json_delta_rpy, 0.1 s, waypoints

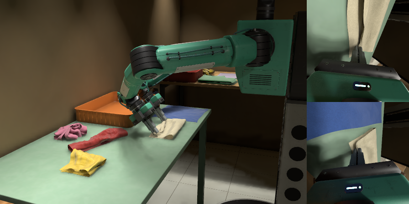R 495 43 20, -64 1 -77, -77 1 64, 2. L 472 224 20, -64 1 -77, -77 1 64, 2. Base. Camera 19 1396 489, 35 -90 -26, -93 -36 -1

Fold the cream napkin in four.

{"right": {"position": {"x": -0.5, "y": -1.1, "z": 0.3}, "rotation": {"roll": -0.1, "pitch": 0.0, "yaw": 0.1}, "grip": 0.07}, "left": {"rotation": {"roll": 0.1, "pitch": 0.0, "yaw": 0.4}, "grip": 0.07}, "base": {"forward": -0.6, "left": 0.0, "turn_left": 0.0}}
